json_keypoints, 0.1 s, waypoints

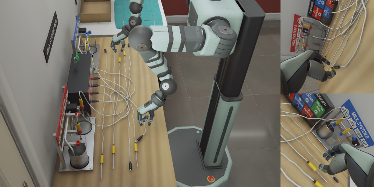R 458 -283 83, -1 -2 -100, 100 -4 0, 21, tips 12 22 104, 20 56 105, 5 56 105, -8 34 55. L 349 268 69, 0 33 -94, -100 -1 0, 12, tips 13 -22 104, 13 -57 106, 5 -37 63, -8 -34 56. Base. Camera 437 1113 1039, -6 -73 -68, -100 7 1
{"right": {"points": [458.5, -280.6, 202.7, 437.3, -281.9, 82.8, 478.4, -283.6, 82.6], "thumb": [12.4, 22.4, 104.1], "index": [19.9, 56.0, 105.0], "middle": [5.0, 56.3, 104.6], "ring": [-8.1, 33.7, 55.3]}, "left": {"points": [349.0, 228.2, 182.6, 333.3, 267.8, 69.3, 365.1, 268.0, 69.4], "thumb": [12.9, -22.4, 104.1], "index": [12.7, -56.7, 105.6], "middle": [5.1, -37.0, 62.6], "ring": [-8.2, -33.5, 55.6]}, "base": [0.0, 0.0, 0.000]}

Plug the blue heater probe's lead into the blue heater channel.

{"right": {"points": [458.8, -278.7, 204.1, 437.2, -280.4, 84.3, 479.0, -282.1, 84.0], "thumb": [12.5, 22.5, 103.9], "ring": [-8.1, 33.5, 54.5]}, "left": {"points": [350.1, 269.5, 185.5, 333.7, 309.1, 72.2, 366.1, 309.6, 72.3], "thumb": [12.8, -22.5, 104.1], "index": [13.1, -56.6, 105.2], "middle": [5.1, -37.1, 62.8], "ring": [-8.3, -33.9, 55.5]}, "base": [0.6, -0.5, 0.000]}
